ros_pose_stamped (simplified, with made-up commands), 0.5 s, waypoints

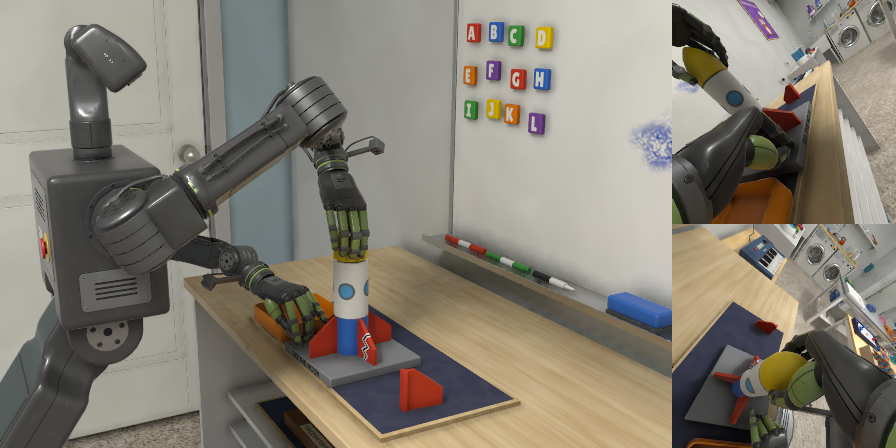R 458 -64 234, -1 0 -100, -12 -99 0, 58, tips 14 13 124, 21 86 125, 3 86 125, -13 79 122, -28 81 109. L 376 5 41, 19 -47 -86, -29 81 -51, 0, tips 14 -47 122, 22 -52 126, 3 -50 126, -12 -47 122, -28 -90 109. Base. Camera -184 -1321 643, 42 87 -25, 90 -44 -1
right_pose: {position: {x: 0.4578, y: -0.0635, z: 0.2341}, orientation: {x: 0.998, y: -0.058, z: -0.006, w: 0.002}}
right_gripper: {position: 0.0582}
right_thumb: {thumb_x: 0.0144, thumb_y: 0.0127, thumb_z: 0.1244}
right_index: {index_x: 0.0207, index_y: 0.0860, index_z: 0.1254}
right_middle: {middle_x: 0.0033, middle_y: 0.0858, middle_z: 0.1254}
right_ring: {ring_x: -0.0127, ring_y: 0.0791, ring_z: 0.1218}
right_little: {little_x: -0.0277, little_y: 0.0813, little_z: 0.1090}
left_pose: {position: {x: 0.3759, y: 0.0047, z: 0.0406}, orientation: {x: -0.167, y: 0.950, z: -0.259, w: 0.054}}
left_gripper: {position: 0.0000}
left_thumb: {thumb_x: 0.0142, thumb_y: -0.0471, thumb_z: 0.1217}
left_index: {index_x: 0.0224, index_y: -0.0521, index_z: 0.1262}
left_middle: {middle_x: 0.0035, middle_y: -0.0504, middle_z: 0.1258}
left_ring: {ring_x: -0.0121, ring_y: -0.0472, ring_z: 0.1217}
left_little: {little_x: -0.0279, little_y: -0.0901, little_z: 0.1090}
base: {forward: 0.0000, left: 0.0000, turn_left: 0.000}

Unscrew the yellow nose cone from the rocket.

right_pose: {position: {x: 0.4550, y: -0.0631, z: 0.2335}, orientation: {x: 0.879, y: 0.478, z: -0.004, w: -0.002}}
right_gripper: {position: 0.0437}
right_thumb: {thumb_x: 0.0157, thumb_y: 0.0259, thumb_z: 0.1232}
right_index: {index_x: 0.0205, index_y: 0.0773, index_z: 0.1253}
right_middle: {middle_x: 0.0036, middle_y: 0.0795, middle_z: 0.1252}
right_ring: {ring_x: -0.0127, ring_y: 0.0783, ring_z: 0.1218}
right_little: {little_x: -0.0276, little_y: 0.0814, little_z: 0.1090}
left_pose: {position: {x: 0.3752, y: 0.0061, z: 0.0321}, orientation: {x: -0.168, y: 0.952, z: -0.252, w: 0.050}}
left_thumb: {thumb_x: 0.0158, thumb_y: -0.0468, thumb_z: 0.1224}
left_index: {index_x: 0.0204, index_y: -0.0432, index_z: 0.1232}
left_middle: {middle_x: 0.0039, middle_y: -0.0475, middle_z: 0.1248}
left_ring: {ring_x: -0.0121, ring_y: -0.0471, ring_z: 0.1217}
left_little: {little_x: -0.0277, little_y: -0.0902, little_z: 0.1090}
